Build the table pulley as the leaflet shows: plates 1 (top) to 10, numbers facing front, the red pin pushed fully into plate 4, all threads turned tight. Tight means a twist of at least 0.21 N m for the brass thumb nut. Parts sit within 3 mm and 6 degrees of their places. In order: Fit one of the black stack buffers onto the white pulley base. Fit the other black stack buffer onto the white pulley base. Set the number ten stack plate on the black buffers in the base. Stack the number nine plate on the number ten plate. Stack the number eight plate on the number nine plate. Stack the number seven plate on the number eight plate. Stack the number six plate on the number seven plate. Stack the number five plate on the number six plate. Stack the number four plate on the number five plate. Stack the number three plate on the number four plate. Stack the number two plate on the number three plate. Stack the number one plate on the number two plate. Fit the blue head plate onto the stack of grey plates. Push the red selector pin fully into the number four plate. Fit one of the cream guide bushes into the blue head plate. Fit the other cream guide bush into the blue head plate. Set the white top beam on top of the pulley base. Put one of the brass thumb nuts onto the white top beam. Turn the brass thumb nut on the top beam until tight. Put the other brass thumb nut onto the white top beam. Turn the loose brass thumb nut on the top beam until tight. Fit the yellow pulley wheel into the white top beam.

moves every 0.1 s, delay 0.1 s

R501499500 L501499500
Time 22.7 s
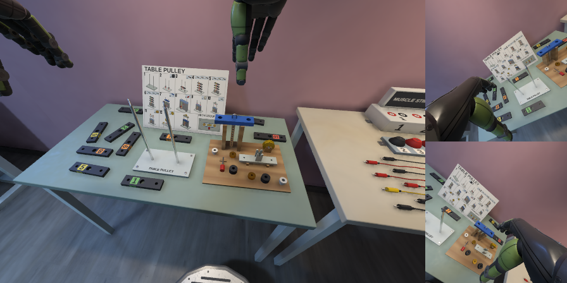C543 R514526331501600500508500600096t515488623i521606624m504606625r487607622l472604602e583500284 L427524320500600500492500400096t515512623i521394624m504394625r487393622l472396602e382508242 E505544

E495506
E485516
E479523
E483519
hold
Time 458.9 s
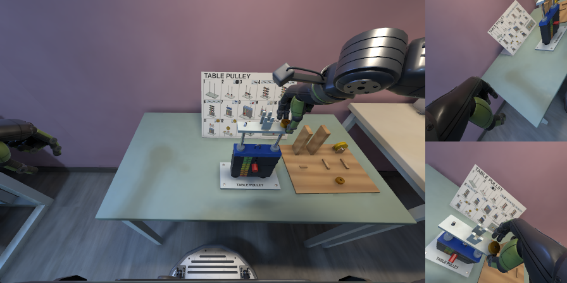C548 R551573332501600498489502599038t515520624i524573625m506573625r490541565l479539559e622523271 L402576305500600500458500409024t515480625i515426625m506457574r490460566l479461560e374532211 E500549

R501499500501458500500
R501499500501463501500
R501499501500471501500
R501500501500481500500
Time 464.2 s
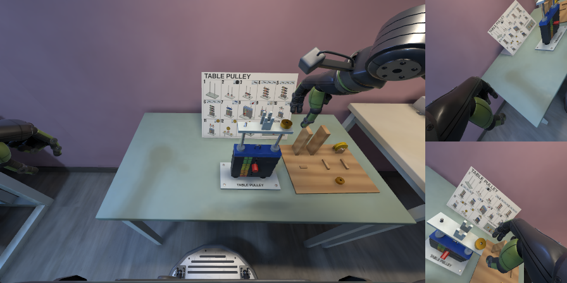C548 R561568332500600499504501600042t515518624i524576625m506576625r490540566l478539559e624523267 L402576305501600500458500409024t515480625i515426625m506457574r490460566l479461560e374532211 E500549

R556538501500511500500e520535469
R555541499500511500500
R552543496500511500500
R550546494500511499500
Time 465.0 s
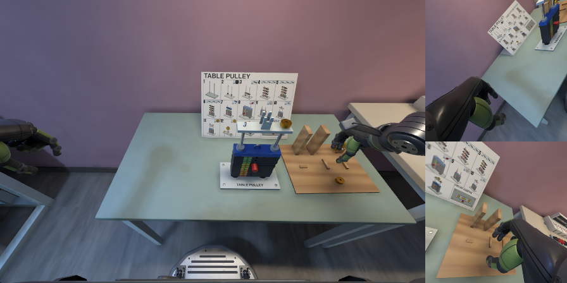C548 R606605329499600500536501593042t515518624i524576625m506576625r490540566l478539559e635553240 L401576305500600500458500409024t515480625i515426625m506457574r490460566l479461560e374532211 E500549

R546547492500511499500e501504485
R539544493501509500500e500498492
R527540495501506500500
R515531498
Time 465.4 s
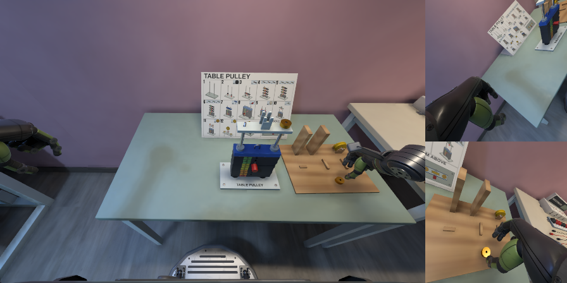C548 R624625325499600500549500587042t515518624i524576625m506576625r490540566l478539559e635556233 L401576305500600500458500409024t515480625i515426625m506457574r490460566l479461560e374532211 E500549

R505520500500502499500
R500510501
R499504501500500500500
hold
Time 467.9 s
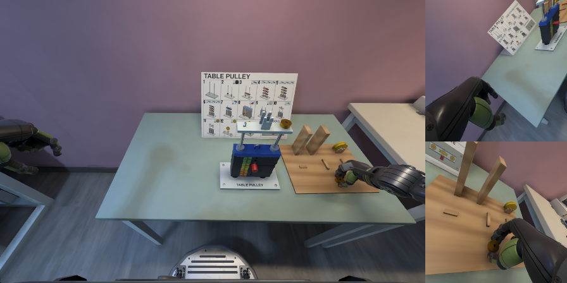C548 R626641325500600500539500592023t515527625i524566625m506564625r490540566l478539559e635555237 L401576305500600500458500409024t515480625i515426625m506457574r490460566l479461560e374532211 E500549

Rt501506498i500498499m500498498r500500499
Rt501512496i499496498m500495497r500500497l501500498
Rt501515495i499493498m499493497
Rt501514496r500500497l501500497
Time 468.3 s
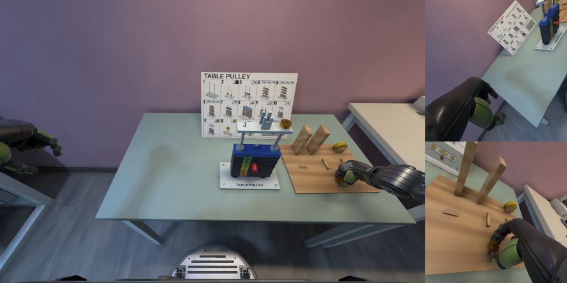C548 R626641325500600500539500592021t515529624i524566625m507564625r490540564l479539558e635555237 L401576305500600500458500409024t515480625i515426625m506457574r490460566l479461560e374532211 E500549

R500500500r500500497
Rl501500498
Rt500512497r500500497l500500498
hold
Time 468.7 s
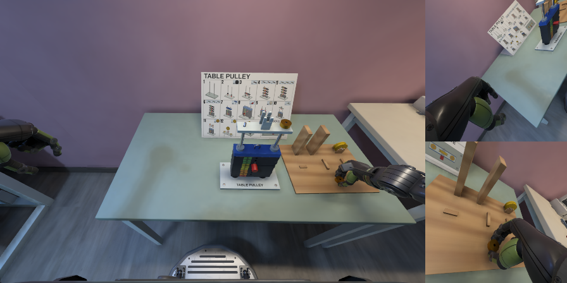C548 R626641325500600500539500592020t515529624i524566625m506563625r490540561l479539555e635555237 L401576305500600500458500409024t515480625i515426625m506457574r490460566l479461560e374532211 E500549

Rr500501497l500500498
R499495501
R499485501r500501498l500501498
R494473502500497500500
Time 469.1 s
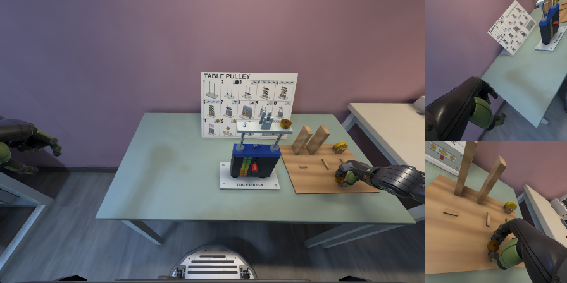C548 R625639325500600500539500592020t515529624i524565625m506563625r490540558l479539553e635555236 L401576305500600500458500409024t515480625i515426625m506457574r490460566l479461560e374532211 E500549

R483463503500493499500
R471456505500489499500r499501499l500501499
R462453507499487500500
R458452507499485500500
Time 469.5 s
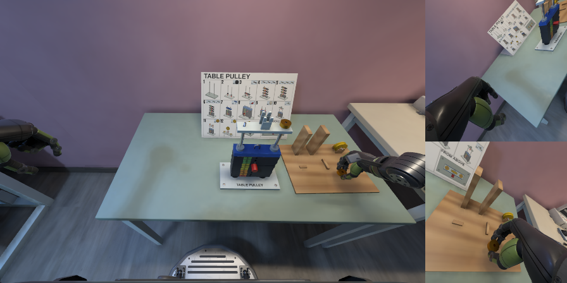C548 R617623326500600501527499596020t515529624i524565625m506563625r490541557l478541552e635555233 L401576305500600500458500409024t515480625i515426625m506457574r490460566l479461560e374532211 E500549

R457452508500484500500r500502499l500501499
R459453508500485500500
R459453507500485501500
R458453507500483501500
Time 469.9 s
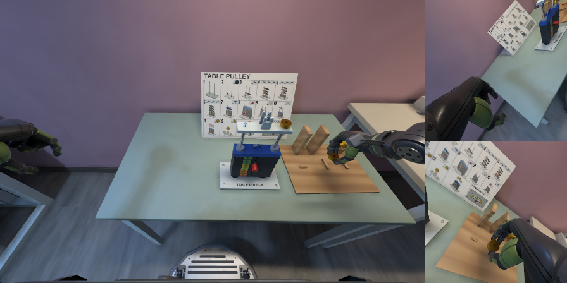C548 R601605329501600500508500600020t515529624i524565625m506563625r490543556l478542551e635553237 L401576305500600500458500409024t515480625i515426625m506457574r490460566l479461560e374532211 E500549

R458453506499480500500
R459451506499478500500
R460451505500476500500
R459453505500475500500
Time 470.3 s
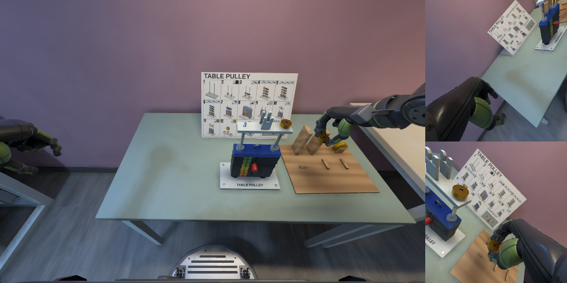C548 R580581332500600500474500597020t515529624i524565625m506563625r490543556l478542551e634546251 L402576305500600500458500409024t515480625i515426625m506457574r490460566l479461560e374532211 E500549

R458454504500474500500e489476533
R455459504500473501500e486473533
R451466503500472501500
R447473504500472500500
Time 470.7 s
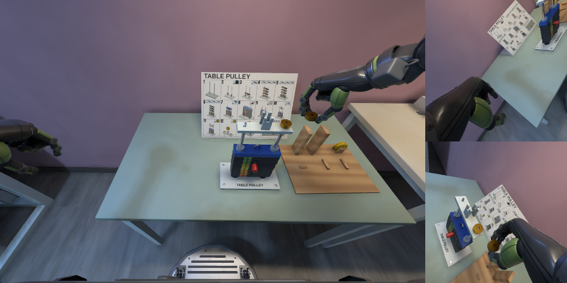C548 R564565333500600500443500582020t515529624i524565625m506563625r490543556l478542551e630538262 L402576305500600500458500409024t515480625i515426625m506457574r490460566l479461560e374532211 E500549

R446480506500472500500
R445492507500472501500e470485541
R446508507500473501500
R456519505500478500500
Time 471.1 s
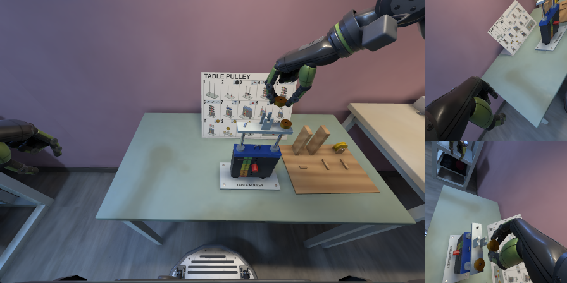C548 R540556335500600500414500551020t515529624i524565625m506563625r490543556l478542551e619530280 L402577305500600500458500409024t515480625i515426625m506457574r490460566l479461560e374532211 E500549

R471524503500486500500
R487519501501493501500
R497509500
hold
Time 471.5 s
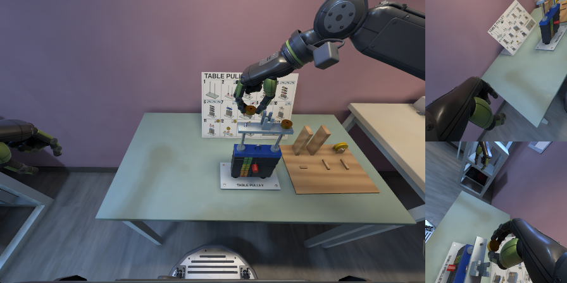C548 R526566337500600500404500528020t515529624i524565625m506563625r490543556l478542551e611532290 L402577305500600500458500409024t515480625i515426625m506457574r490460566l479461560e374532211 E500549

Rt499513496i499493498
hold
hold
hold
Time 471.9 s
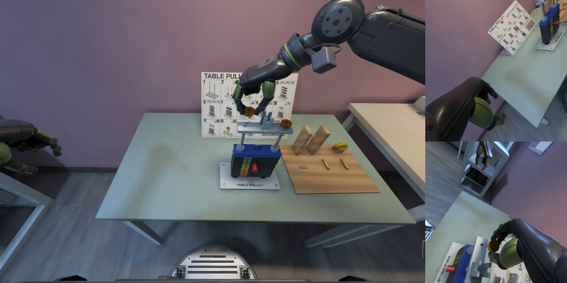C548 R526566337500600500404500529020t514529624i524565625m506563625r490543556l478542551e611532290 L402576305500600500458500409024t515480625i515426625m506457574r490460566l479461560e374532211 E500549

R502498499
hold
hold
hold
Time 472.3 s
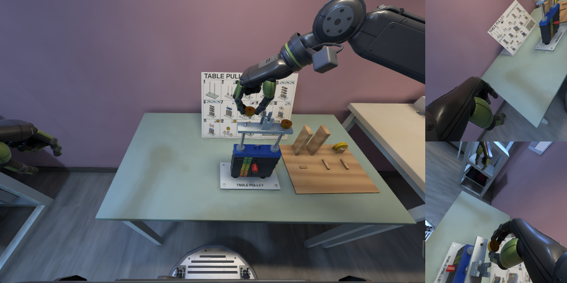C548 R526565337500600500404500529020t513529624i524565625m506563625r490543556l478542551e611532290 L402576305500600500458500409024t515480625i515426625m506457574r490460566l479461560e374532211 E500549

R500501495499500501500t502512497m501494498
R498503491498500501500
R497506490498500502500
R497507490
R499507494499500501500
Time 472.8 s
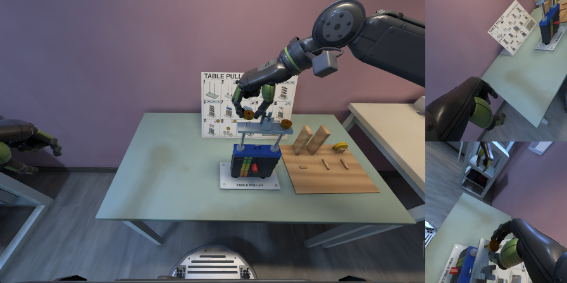C548 R525568333498600498404498529020t514529624i524565625m507563625r490543556l478542551e613534289 L402576305500600500458500409024t515480625i515426625m506457574r490460566l479461560e374532211 E500549

R500506498
R501505500
R501504500
hold
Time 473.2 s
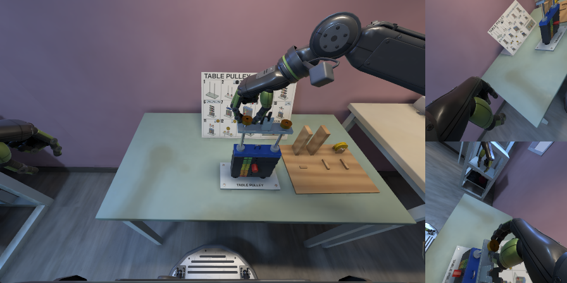C548 R525570332497600498404498529020t515529624i524565625m507563625r490543556l478542551e613535290 L402576305500600500458500409024t515480625i515426625m506457574r490460566l479461560e374532211 E500549

hold
hold
R501500500
R501498500
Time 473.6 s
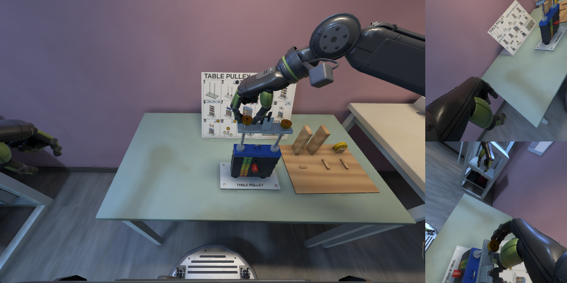C548 R524570332497600498404498529020t515529624i524565625m507563625r490543556l478542551e613535290 L402576305500600500458500409024t515480625i515426625m506457574r490460566l479461560e374532211 E500549

R502494503
R503490505e498494500
R504490509e497494501
R504493511
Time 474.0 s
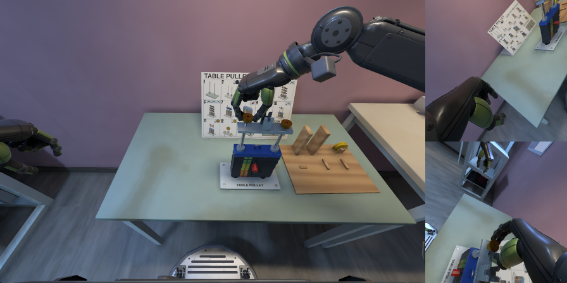C548 R525567334497600497404498529020t515529624i524565625m507563625r490543556l478542551e612533290 L402576305500600500458500409024t515480625i515426625m506457574r490460566l479461560e374532211 E500549

R504495509
R503497506
hold
hold
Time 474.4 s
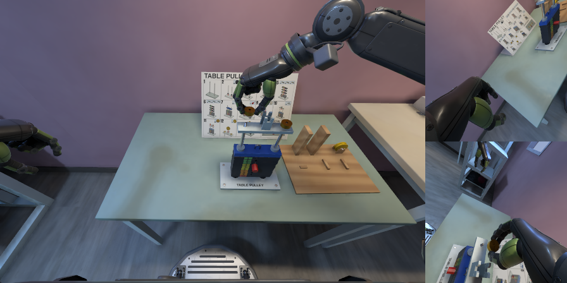C548 R526566337497600497404498529020t515529624i524565625m507563625r490543556l478542551e611533291 L402576305500600500458500409024t515480625i515426625m506457574r490460566l479461560e374532211 E500549

hold
hold
R499500495501500500500
R498502490
R497504488501500500500
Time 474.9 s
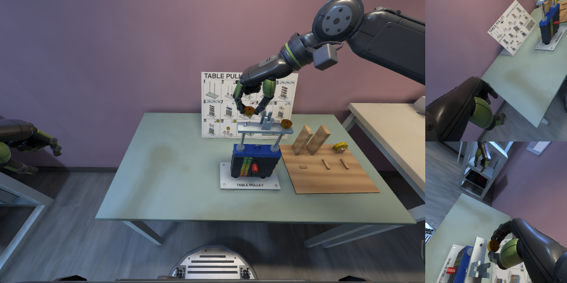C548 R526566337498600498404498529020t515529624i524565625m507563625r490543556l478542551e611533290 L402576305500600500458500409024t515480625i515426625m506457574r490460566l479461560e374532211 E500549

R497506488
R498507492
R500506497
R501505500
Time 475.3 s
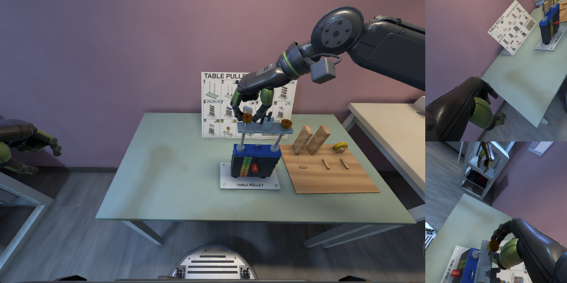C548 R524569333498600499404498529020t515529624i524565625m507563625r490543556l478542551e613534289 L402576305500600500458500409024t515480625i515426625m506457574r490460566l479461560e374532211 E500549

R501504500
hold
hold
Rt502513497m499494498
